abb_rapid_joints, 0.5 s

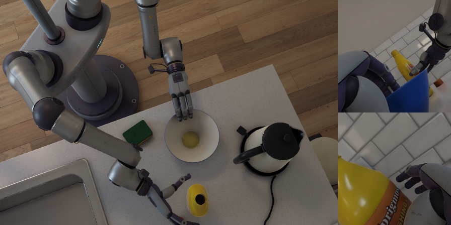R joints 5 46 78 -4 -24 65, 805 -309 1016, 76 61 -22, 62 -78 0, 106, tips 17 -27 128, 30 129 129, 5 130 129, -19 129 125. L joints -19 46 114 -32 -59 -5, 625 -71 981, 57 -59 -57, -36 45 -82, 30, tips 17 -25 137, 24 -73 137, 5 -69 137, -14 -75 134. Camera 756 -375 2246, -13 22 -97, 86 51 0
T_ROB_R: MoveAbsJ [4.8,45.8,78.1,-4.5,-24.1,65.5], vmax, fine, tool0;
T_ROB_R: g_MoveTo 105.6;
T_ROB_R: Set_thumb [16.7,-26.8,127.8];
T_ROB_R: Set_index [30.0,129.3,128.5];
T_ROB_R: Set_middle [5.5,130.0,129.3];
T_ROB_R: Set_ring [-19.0,129.4,124.8];
T_ROB_L: MoveAbsJ [-18.6,45.6,113.6,-32.1,-59.4,-5.0], vmax, fine, tool0;
T_ROB_L: g_MoveTo 29.8;
T_ROB_L: Set_thumb [17.1,-25.1,136.6];
T_ROB_L: Set_index [24.5,-73.4,136.8];
T_ROB_L: Set_middle [5.5,-69.4,136.8];
T_ROB_L: Set_ring [-13.9,-75.2,133.6];

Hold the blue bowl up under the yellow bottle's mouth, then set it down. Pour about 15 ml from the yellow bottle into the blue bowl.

T_ROB_R: MoveAbsJ [9.8,36.1,92.4,-14.1,-29.3,72.8], vmax, fine, tool0;
T_ROB_R: Set_thumb [16.8,-27.0,127.6];
T_ROB_R: Set_index [30.0,128.3,128.5];
T_ROB_R: Set_middle [5.5,130.1,129.3];
T_ROB_R: Set_ring [-19.2,129.6,124.7];
T_ROB_L: MoveAbsJ [-18.4,35.2,121.7,-33.1,-57.4,-3.4], vmax, fine, tool0;
T_ROB_L: g_MoveTo 55.4;
T_ROB_L: Set_thumb [16.9,-15.2,136.6];
T_ROB_L: Set_index [25.9,-86.6,137.9];
T_ROB_L: Set_middle [5.5,-87.6,138.1];
T_ROB_L: Set_ring [-15.4,-88.2,133.5];
